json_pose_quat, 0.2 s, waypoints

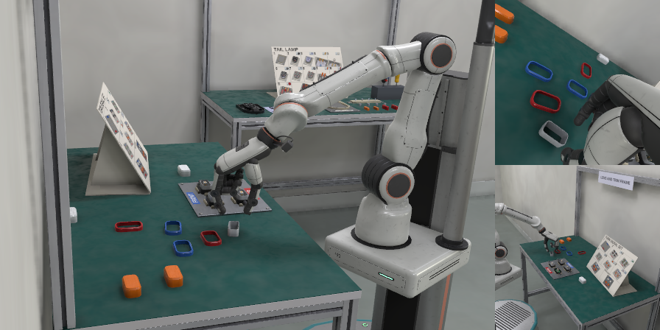R 432 -222 861, -2 -1 -100, 74 -67 -1, 26, tips 21 34 176, 22 100 178, 9 62 105, -14 57 93, -31 56 84. Base. Camera 1451 838 1459, -67 -67 -31, -72 70 4
{"arm": {"position": [0.432, -0.222, 0.861], "rotation": [0.001, 0.914, 0.405, -0.011], "gripper": 0.026, "thumb": [0.021, 0.034, 0.176], "index": [0.022, 0.100, 0.178], "middle": [0.009, 0.062, 0.105], "ring": [-0.014, 0.057, 0.093], "little": [-0.031, 0.056, 0.084]}, "base": [0.000, 0.000, 0.000]}

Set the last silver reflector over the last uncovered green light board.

{"arm": {"position": [0.448, -0.207, 0.855], "rotation": [0.001, 0.920, 0.393, -0.005], "middle": [0.009, 0.062, 0.106], "ring": [-0.014, 0.057, 0.094], "little": [-0.030, 0.056, 0.083]}}
